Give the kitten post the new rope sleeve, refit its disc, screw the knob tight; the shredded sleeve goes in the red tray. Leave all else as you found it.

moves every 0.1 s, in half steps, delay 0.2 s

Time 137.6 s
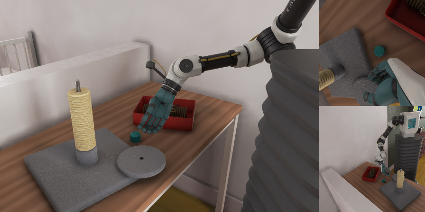C526 R488608436456528415480590540029t515525625i521569625m504569625r488569622l472571609e593548462

R536532489499522468500
R532528489499520471500
R525522490500516476500
R519516492500512483500
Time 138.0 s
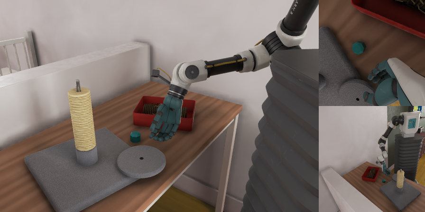C526 R496615435451538422508592539029t515525625i521569625m504569625r488569622l472571609e597551458

R511510495502508489500
R505506497
R500500497
hold
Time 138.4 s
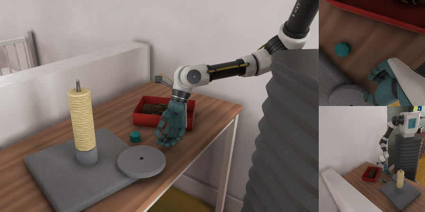C526 R500620434449545426524589538029t515525625i521569625m504569625r488569622l472571609e597553454

hold
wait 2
R497500500499500498500
hold
R498498497500500500500
